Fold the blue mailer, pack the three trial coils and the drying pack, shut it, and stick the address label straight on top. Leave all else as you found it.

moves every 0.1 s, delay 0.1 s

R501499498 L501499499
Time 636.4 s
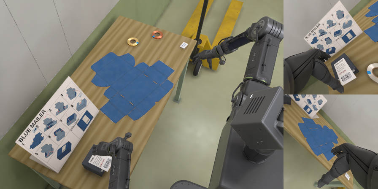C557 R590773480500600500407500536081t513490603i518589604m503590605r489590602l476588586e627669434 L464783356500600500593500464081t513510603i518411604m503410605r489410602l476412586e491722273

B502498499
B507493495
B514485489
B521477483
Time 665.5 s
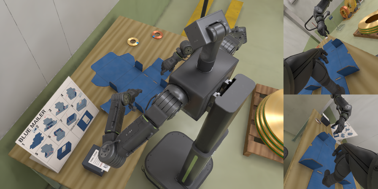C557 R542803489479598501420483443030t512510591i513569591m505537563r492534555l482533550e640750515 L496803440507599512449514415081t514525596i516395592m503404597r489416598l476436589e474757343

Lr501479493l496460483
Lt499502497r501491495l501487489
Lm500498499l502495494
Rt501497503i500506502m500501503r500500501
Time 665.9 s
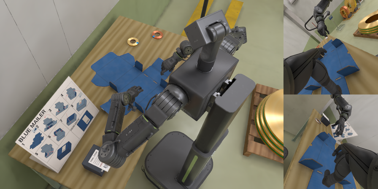C557 R542803489479598501420483443030t512510591i513569591m505537563r492534555l482533550e640750515 L496803440507599512449514415081t513531589i518390590m503390591r490391589l473397572e474757343

Rt502486509i500519505m499509519r499501512l500499504 Lr500499499
Rt501475508i503532501m498539534r498520535l499506525
Rt500467498i505531496m498566525r497557538l495534537
Rt499472490m499564507r499569520l490566520
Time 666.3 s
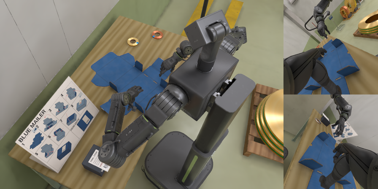C557 R542803489479598501420483443081t514486600i515599594m504571597r490552591l481539576e640750515 L496803440507599512449514415081t512531589i518390590m503389591r490389588l475396571e474757343

Ri502511496r500557498l492565495
Rl497538485
Rm500504498r500512494l501512489
R501500499501499501500t500502502i500497503m500498503r500498502l503498503 L498499502500501500500t500498502i500505503m500503502r500503502l501503504
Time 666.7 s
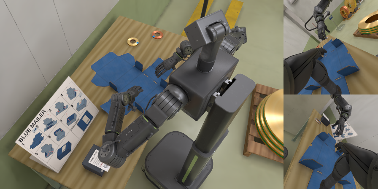C557 R542803489479598501420483443081t513469590i517610590m503610591r490608590l473602574e640750515 L496803440507599512449514415081t512531589i518390590m503389591r490389588l474396571e474757343

R500500497506497504500t500508506i500491507m500491507r500490508l503492508 L487499513498504499500t500492507i500511508m500509507r500508507l502508508
R500500496513494507500t500511508i500486510m500488509r500487509 L475499527497508498500t500489509i500513509m500512509r500512509l502511510
R499500495517493509500t500510507i500485509m500487508r500487508l501490508 L465499537496511498500t500490507i500512508m500512508r500512509l501511509
R499500495519492509500i500485508m500488507r500487506l500490507 L462498541496513498500i500512507m500512507r500513508l500510508
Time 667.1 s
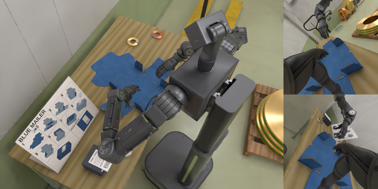C557 R542803489472595511424485437081t513479597i517597600m503599600r490597598l477593582e641750514 L489803447510599509443513419081t512522597i518403599m503401599r490400597l477407581e472761352

R499500495519492510500t500504502i500487505m500488505r500488504l500490506 L461497541496513498500t500496502i500511506m500512506r500512506l500510507
R500501495519492510500t500505502i500489503m500489503r500489502l500491505 L462497541496513498500t500495503i500511504m500511504r500513503l500509506e484498562
R500501495519492510500t500506503i500492501m500490501r500489501 L462498541496512498500t500494504i500511502m500511502r500512501l501508504e480485563
R500502495519492510500t500507504i500491501m500489501r500488500 L462498541497512499500t500493504i500510501m500511501r500512500l501509504e480475565
